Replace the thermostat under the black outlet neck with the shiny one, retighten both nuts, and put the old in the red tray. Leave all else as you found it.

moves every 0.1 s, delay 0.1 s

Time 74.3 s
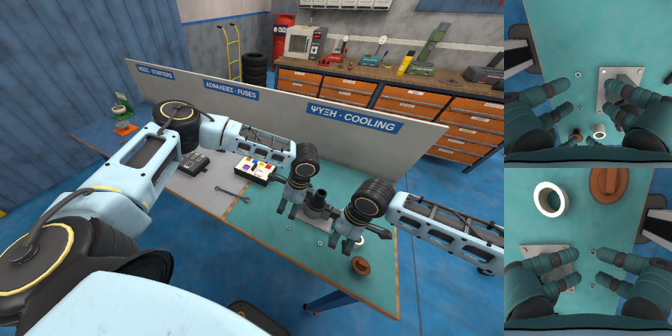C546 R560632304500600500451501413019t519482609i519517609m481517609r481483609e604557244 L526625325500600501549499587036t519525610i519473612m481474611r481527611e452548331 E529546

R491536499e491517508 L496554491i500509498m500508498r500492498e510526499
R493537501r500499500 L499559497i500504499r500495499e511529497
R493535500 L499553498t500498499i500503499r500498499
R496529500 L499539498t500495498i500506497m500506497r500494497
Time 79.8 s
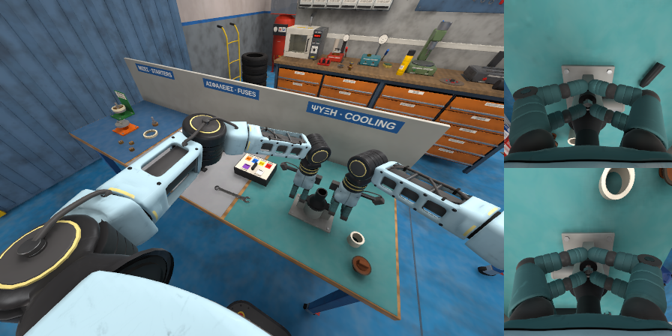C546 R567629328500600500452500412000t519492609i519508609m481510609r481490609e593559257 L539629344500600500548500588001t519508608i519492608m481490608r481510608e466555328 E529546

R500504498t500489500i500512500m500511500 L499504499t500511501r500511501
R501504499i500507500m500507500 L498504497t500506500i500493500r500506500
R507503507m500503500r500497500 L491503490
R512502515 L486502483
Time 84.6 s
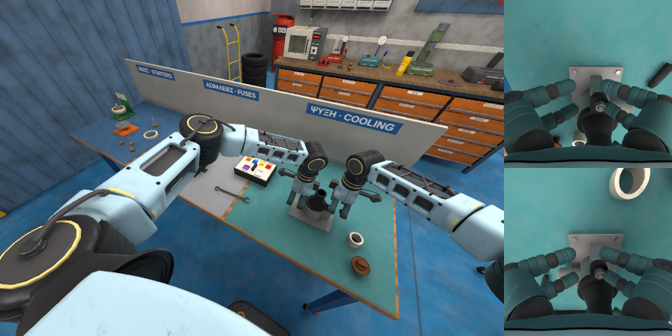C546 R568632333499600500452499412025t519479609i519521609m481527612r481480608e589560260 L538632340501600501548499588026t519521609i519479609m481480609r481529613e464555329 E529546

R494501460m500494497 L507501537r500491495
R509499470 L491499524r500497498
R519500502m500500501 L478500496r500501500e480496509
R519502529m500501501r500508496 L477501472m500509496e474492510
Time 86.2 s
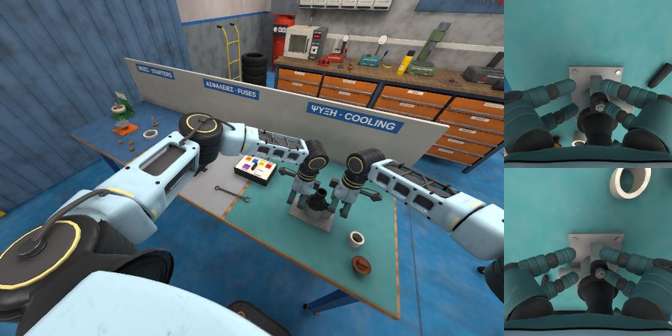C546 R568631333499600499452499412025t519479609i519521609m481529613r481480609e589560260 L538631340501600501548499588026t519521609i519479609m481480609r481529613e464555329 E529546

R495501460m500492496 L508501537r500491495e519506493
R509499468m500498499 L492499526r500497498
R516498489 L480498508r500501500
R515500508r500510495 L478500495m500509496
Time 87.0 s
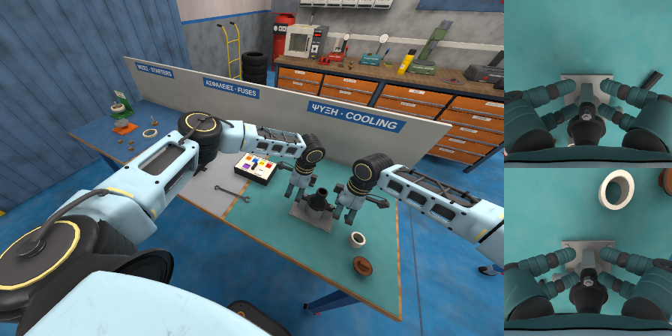C546 R571630325500600499452499413025t519479609i519521609m481520609r481480608e595558254 L536630345500600500549500587026t519521609i519479609m481480608r481521609e464554328 E529546

Rr500499501
hold
hold
R499500500 L499500500
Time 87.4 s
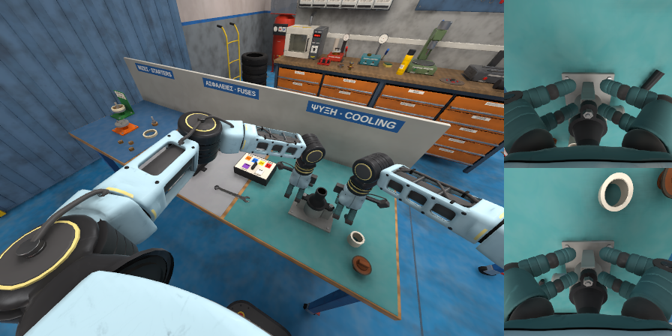C546 R570630326500600500452500413025t519479609i519521609m481520609r481479609e595558255 L535630345500600500549500587026t519521609i519479609m481479609r481521609e463554328 E529546

hold
R500500499
R500500499
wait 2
R501501511 L497501488
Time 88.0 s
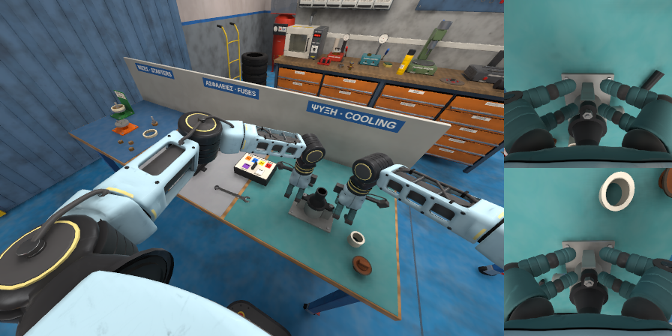C546 R571630326500600500452500412025t519479609i519521609m481520609r481479609e594558255 L535630345500600500549500587026t519521609i519479609m481479609r481521609e463554328 E529546

R502501522 L497501477
R494501525 L504501473
R484500517e478501517 L513501482e515501494
R475501494e498497502 L522502505e527505490
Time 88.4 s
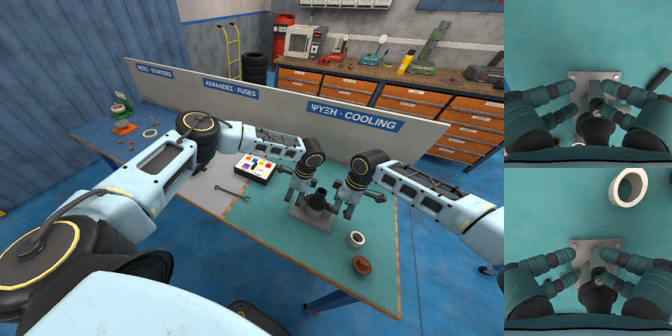C546 R571631331500600499452499412025t519479609i519521609m481526610r481479609e590559259 L535630341500600501548499588026t519521609i519479609m481479609r481526611e462554329 E529546

R475502473m500492497e516494487 L520504530r500491496e532508487
R491502463m500492497 L505502542r500494497
R508499471m500498499 L490499527r500498499
R519500501 L478500496r500501500
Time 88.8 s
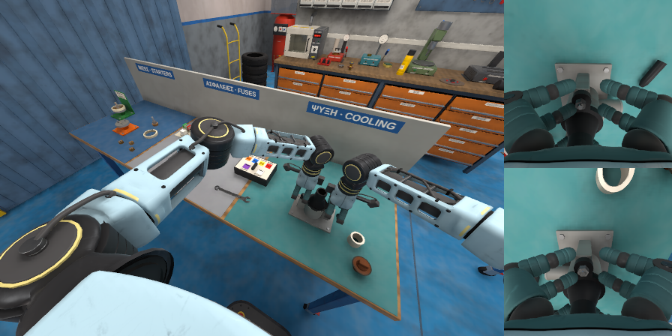C546 R565632326500600501452501412025t519479609i519521609m481520609r481476611e594558256 L542632346500600499549501587026t519521609i519479609m481473611r481520609e471556325 E529546

R519502530m500501500r500509495 L477502472m500510495
R505501540r500508496 L491502462m500508496
R489499527r500503498 L507500473m500502499
R479500496r500500501 L519500503r500496499e523503491
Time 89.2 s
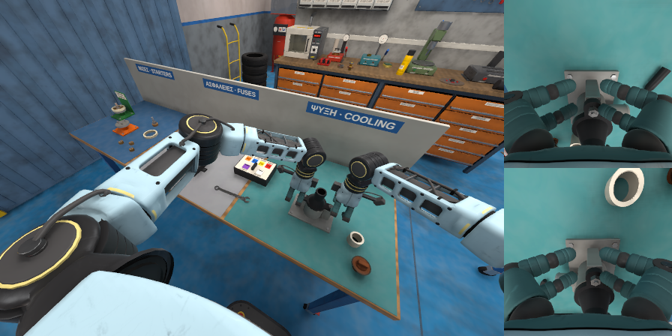C546 R570632330499600499452498412025t519479609i519521609m481527611r481479609e590559259 L536632342500600501548499588026t519521609i519479609m481480609r481525610e463555329 E529546

R480502470m500490495r500499500 L522502528r500491496e532507488
R495501460m500491495e530493475 L508501537r500491496
R510499470m500497499e523495480 L491499524m500499500r500497499
R519499502m500500501r500504499e500498500 L478500497m500506498r500500499
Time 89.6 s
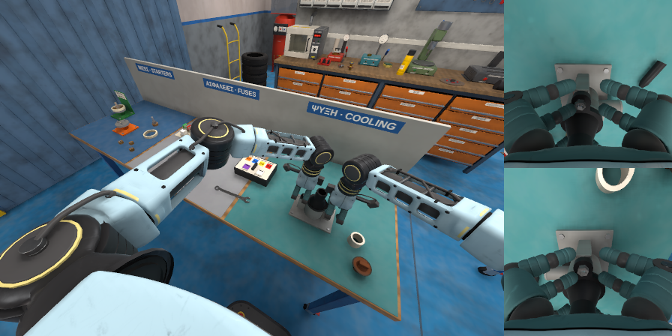C546 R565631326500600501452501412025t519479609i519521609m481520608r481475610e593558256 L542631346500600499549501587026t519521609i519479609m481473611r481521609e470556326 E529546

R518502531m500502501r500509495e477505520 L476502473m500509496r500501501
R504500540r500506497 L491502463m500508497
R489499527r500502499 L507499473m500502499
R479499496m500493497 L519500502
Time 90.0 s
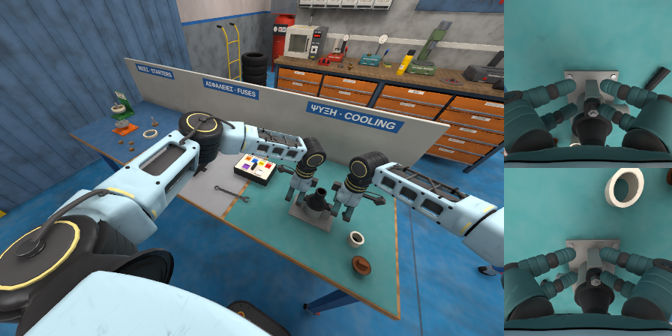C546 R570632329500600499452499413025t519479609i519521609m481524610r481478609e590559259 L536632343500600501549499587026t519521609i519479609m481479609r481521609e463554329 E529546

R480502470m500490495 L521502528r500491496
R495501460m500491495 L508502538r500491496
R510499470m500497499 L491499525m500499500r500497498
R519500502m500501500 L478500496m500506498r500500499
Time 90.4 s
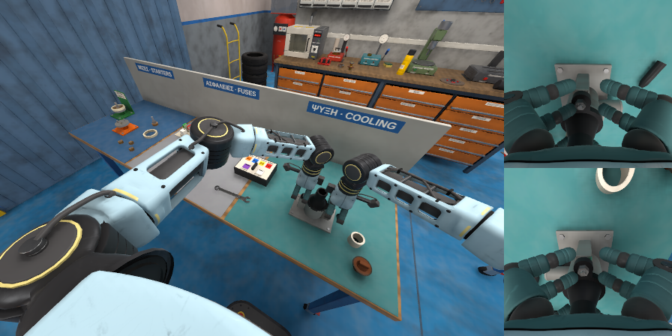C546 R565631325500600501452501412025t519479609i519521609m481520608r481475610e593558256 L542631346500600499549501587026t519521609i519479609m481473611r481521609e470556326 E529546

R517502531m500502501r500509495e477504519 L476502473m500509496r500501501e474492510
R503500541r500506497e466503529 L490502463m500508497r500501501
R488498527r500502499 L507500474m500502499
R479499496m500494498 L518501502
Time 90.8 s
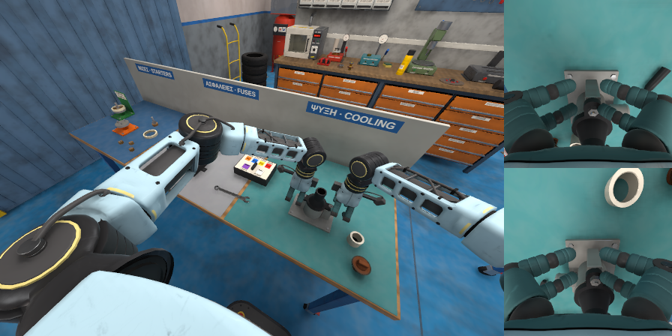C546 R570632330499600498452498412025t519479609i519521609m481527611r481479609e590559259 L536631342500600501548499588026t519521609i519479609m481479609r481525611e463554328 E529546

R481502471m500491495r500499500 L521502528r500491495
R495501461m500491496 L508501537r500492496
R510499470m500497499 L492499525r500497498
R518499502m500500501 L478501496r500500501e480495508
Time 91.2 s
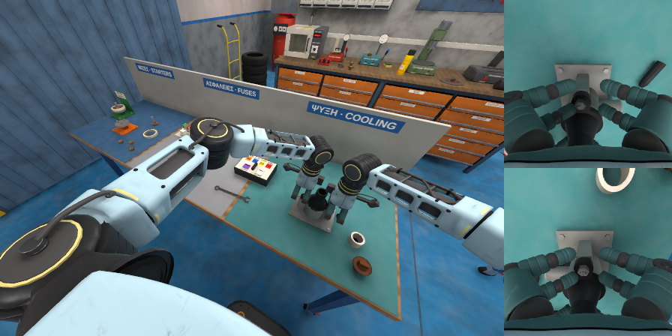C546 R565632326500600501452501412025t519479609i519521609m481521608r481476610e593558256 L542631346500600499549501587026t519521609i519479609m481473611r481521609e470556326 E529546

R518502530r500509496 L476503473m500509496r500501501e473491509
R503500541r500506497 L490502463m500508497
R488499527m500501500r500502499 L507499474m500502499
R476499497m500493497 L519500502
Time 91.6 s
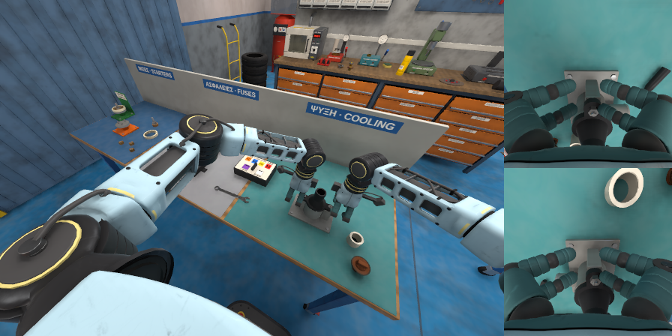C546 R571633330500600498452498412025t519479609i519521609m481528612r481479609e590560259 L536633342500600501548499588026t519521609i519479609m481479609r481525611e463555328 E529546

R479502470m500490494 L520502529r500491496
R494501461m500491495 L507502538m500499500r500491496
R509499470m500497499 L491499525r500497498
R518500501m500500501r500504499 L479500497m500506498r500501500
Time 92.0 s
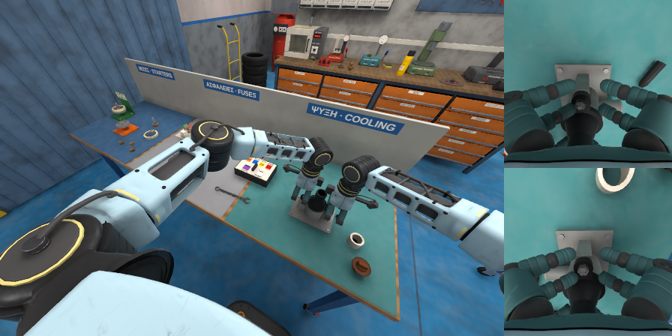C546 R565633325500600501452501412025t519479609i519521609m481521608r481475610e593559256 L542633346500600499549501587026t519521609i519479609m481473611r481521609e471558325 E529546

R517502529r500509496 L477502475m500509496r500502501e473491510
R511500538e472504525 L483501466m500508497
R505499527m500501500r500502499 L490499473m500502499
R499499516m500494498 L498500481r500496499
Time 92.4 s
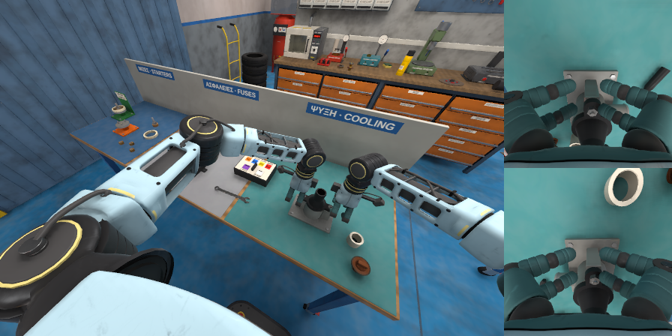C546 R571632330499600499452499412025t519479609i519521609m481527611r481479609e591560258 L536632342501600501549499587026t519521609i519479609m481479609r481525610e463555328 E529546

R495502513m500490495r500499500 L505503487r500490495
R490503510m500487492 L511505491r500485491
R488503504m500484490 L515505496r500483489
R487503485m500483489 L519505512r500482488
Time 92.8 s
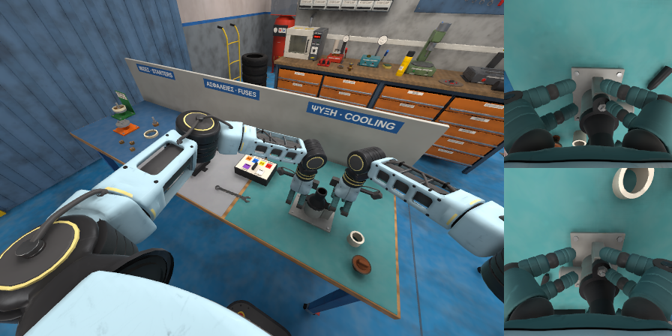C546 R570631334499600499454499411025t519479609i519521609m481531615r481479609e588559262 L537630340501600502546498589026t519521609i519479609m481480609r481532615e464554329 E529546

R486503467m500483488 L519503529r500483488
R487500463m500485490 L513500533r500487490
R491498471m500497498 L506498524r500500501
R498500482m500504504 L498500517r500506505
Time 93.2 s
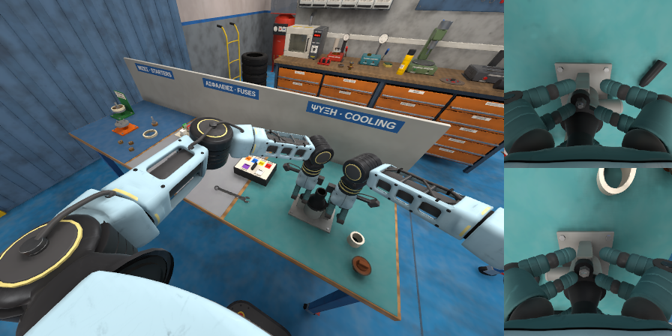C546 R564631326500600501452501412025t519479609i519521609m481515604r481475611e593558257 L541631346500600499549501587026t519521609i519479609m481473611r481514603e470556326 E529546

R503503488m500507506r500511494e507497493 L493502515m500510495r500507506
R509505491r500515491 L488503512m500513493
R511505497r500517489 L484504507m500515491e488497506
R513504516r500518488 L480504489m500517489e478492508
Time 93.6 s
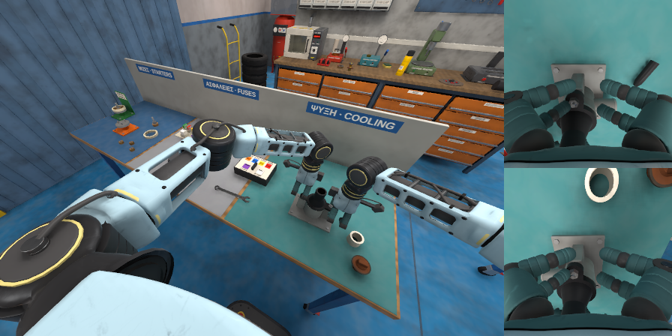C546 R565630324500600501451501413025t519479609i519521609m481519608r481468616e596557255 L542631349500600499549501587026t519521609i519479609m481469615r481520608e471557327 E529546

R513501536r500517488 L480503471m500517489
R510499538r500511491 L484501466m500514491
R505499525r500499501 L491499473m500501500
R499500515r500494505 L498500481m500495504
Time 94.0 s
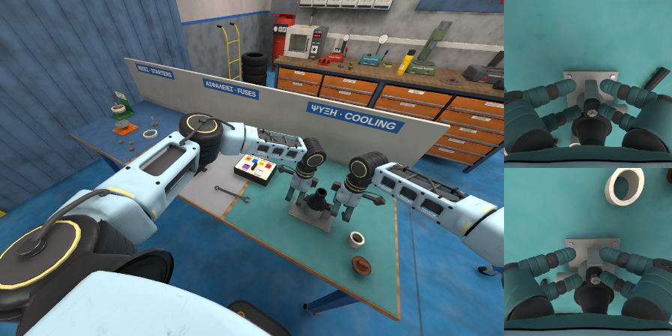C546 R571632330499600498452498412025t519479609i519521609m481527611r481486603e591558258 L536632342501600501549499587026t519521609i519479609m481485604r481525611e463554328 E529546

R495502513m500489494r500493506 L505503487m500493505r500490494
R490503510m500486492 L510505491r500485491
R487503505m500484490 L515505496m500497502r500483489
R487503485m500483489 L519504512r500482488
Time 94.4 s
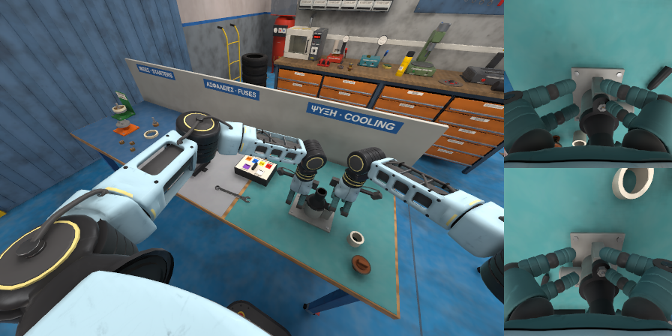C546 R570631334499600499454499411025t519479609i519521609m481531615r481480608e588559262 L536631340501600502546498589026t519521609i519479609m481480608r481532615e464554330 E529546

R486503466m500482488 L520503528r500483488
R488501463m500485489 L514500532r500487490
R492498471m500497498e517494486 L506498524r500500501
R498500482m500505504 L498500517m500507498r500506505
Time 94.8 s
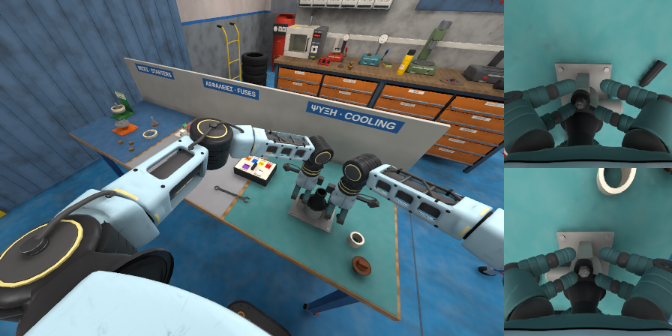C546 R564632326500600501452501412025t519479609i519521609m481515604r481475611e593558257 L541632346500600499549501587026t519521609i519479609m481473611r481514603e470557326 E529546

R504502489m500507506r500511494 L493502513m500510495r500507506
R515503500r500515491 L483503503m500513493e485495507
R522503508r500517489 L476502494m500515491e473491510
R516501512r500516489 L479501491m500516490
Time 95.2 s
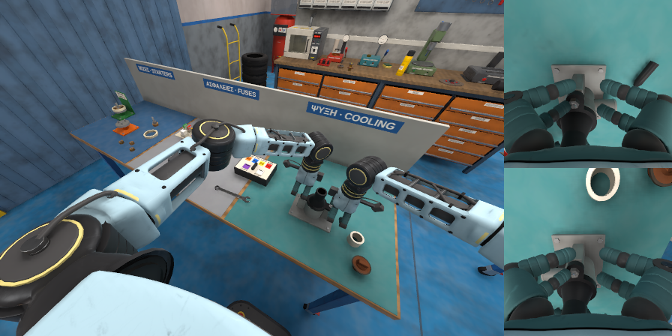C546 R566631324500600501451501413025t519479609i519521609m481520608r481469614e595557255 L541631349500600499549501587026t519521609i519479609m481470614r481520608e470557327 E529546

Rr500508494 L487499492m500512492
Rr500499501 Lm500503498
R500499498r500496504 Lm500496503
Rr500496504 Lm500494504
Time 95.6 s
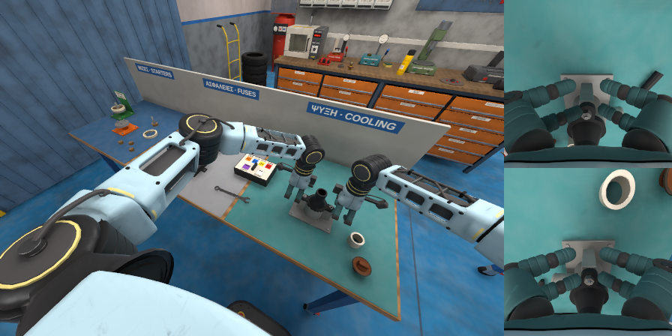C546 R570631326500600500452500413025t519479609i519521609m481520609r481483605e595557255 L535632345500600500549500587026t519521609i519479609m481485604r481521609e464555328 E529546

R501500499r500497502 Lm500495504
Lm500497502
hold
hold
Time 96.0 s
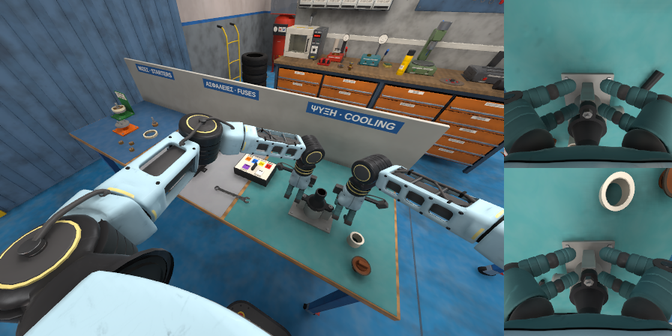C546 R570632326500600500452500413025t519479609i519521609m481521609r481479609e594558255 L535632345500600500549500587026t519521609i519479609m481480609r481521609e463555328 E529546

R500499498
hold
hold
hold
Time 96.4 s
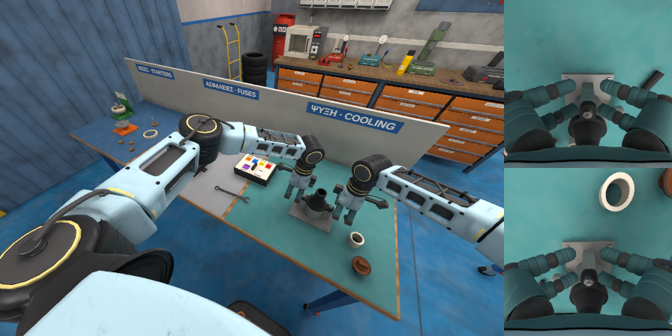C546 R571631326500600500452500413025t519479609i519521609m481521609r481479609e594557255 L535632345500600500549500587026t519521609i519479609m481479609r481521609e463555328 E529546

Rt500500501i500501501m500501501r500500501
Rt500495507i500506507m500506507r500495507
Rt500482518i500519518m500519518r500481518
Rt500467520i500535521m500535521r500465521
Rt500464513i500535515m500535515r500465515
Rt500476505i500528506m500528506r500472506
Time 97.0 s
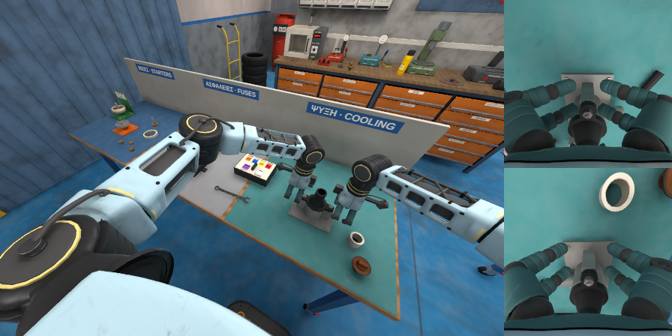C546 R571631326500600500452500413061t519461627i519538625m481538625r481462625e594557255 L535632345500600500549500587026t519521609i519479609m481479609r481521609e463555328 E529546

Rt500487500
Rt500495500
hold
R500498498t500505501i500495500m500495500r500506500 L498498499
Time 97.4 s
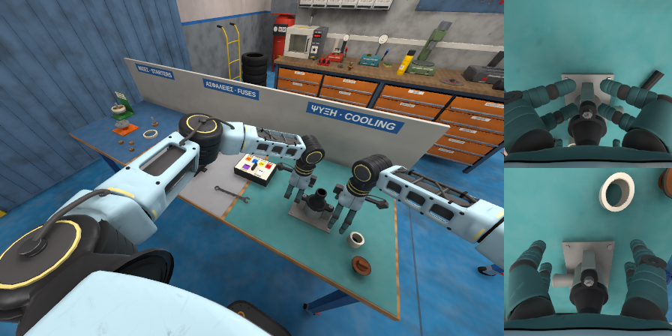C546 R571631326500600500452500413112t519434631i519566631m481566631r481434631e594557255 L535632345500600500549500587026t519521609i519479609m481479609r481521609e463555328 E529546

R505489492t500512500i500488500m500488500r500512500 L491489500
R510480484t500511500 L484478501
R513478473t500510499i500490499m500490499r500510499 L477471499
R513483463t500511499i500490499m500490499r500510499 L472470494
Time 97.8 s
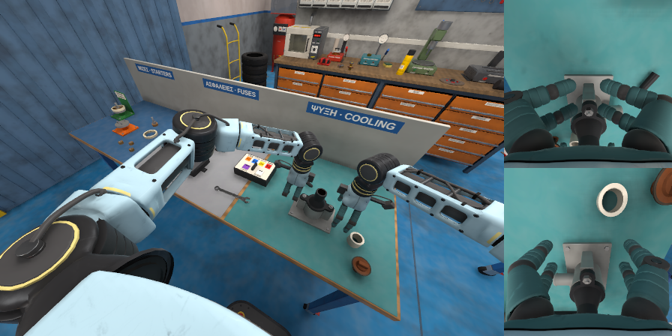C546 R573628323500600500451500413093t519446631i519555632m481555632r481445632e597556253 L532627346500600500549499587026t519521609i519479609m481479609r481521609e461553329 E529546

R513493453t500511500i500489500m500489500r500511500 L466472482
R512502446t500512500i500489500m500488500r500512500 L461474471e458481503
R511508441t500512500i500488500m500488500r500512500e526497454 L457476462
R510510439t500512500i500489500m500489500r500512500 L455478458
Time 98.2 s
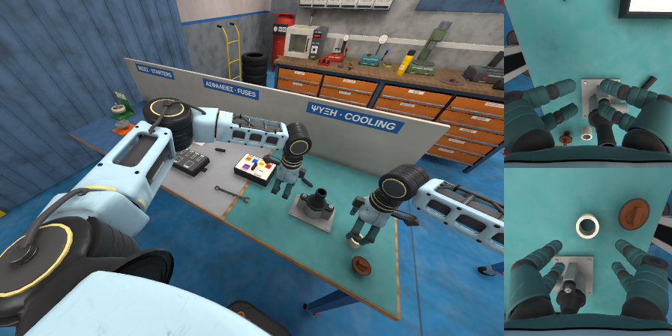C546 R577625308500600501452501413067t519460631i519543631m481542631r481458631e606553241 L521618340501600501549499587026t519521609i519479609m481479609r481521609e448547331 E529546

R510510438t500505500i500488500m500488500r500511500 L455478457
R509510442t500505500i500495500m500495500r500505500 L455478457
R506508458i500495500m500495500r500505500 L455478457
R503504478t500504499i500495499m500495499r500505499 L455478457
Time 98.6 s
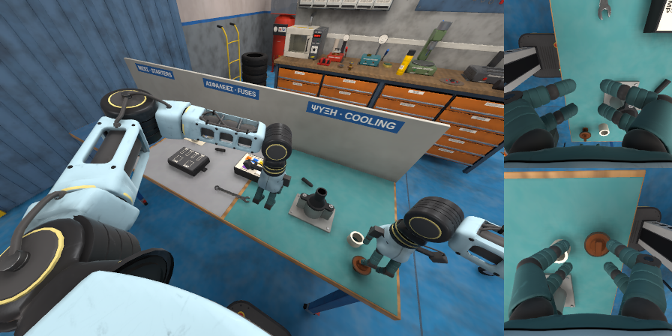C546 R581628288500600501452501413048t519469631i519532631m481532631r481468631e614553224 L506610326501600501549498587026t519521609i519479609m481479609r481521609e432542330 E529546

Rt500511498i500483496m500483496r500517496 L454479457e461492486
Rt500504500i500494499m500494499r500506499 L456480460499499501500
Rt500498501i500503501m500503501r500497501 L469486471
Ri500507502
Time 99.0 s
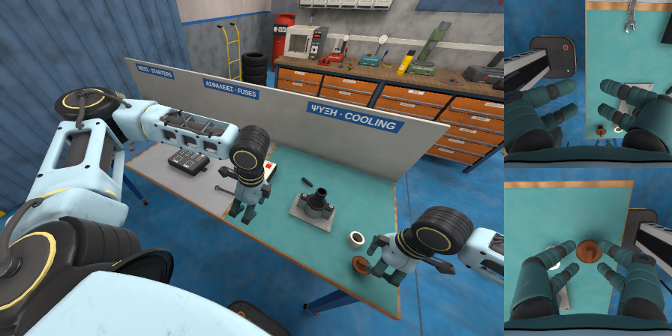C546 R582629285500600500452500413030t519476630i519522630m481522630r481478630e615553219 L492603312501600501548498588026t519521609i519479609m481479609r481521609e418540325 E529546

L495498494
hold
Ri500501500
hold
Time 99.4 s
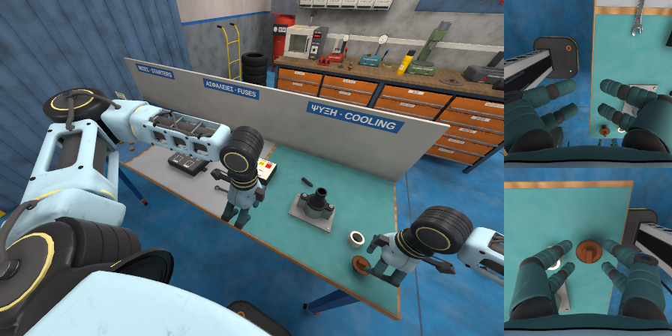C546 R582629285500600500452500413041t519471631i519528631m481529631r481472631e615553220 L489602310500600501548499588026t519521609i519479609m481479609r481521609e414540324 E529546

hold
R499499498 L499499498
R499499498 L499499498
hold
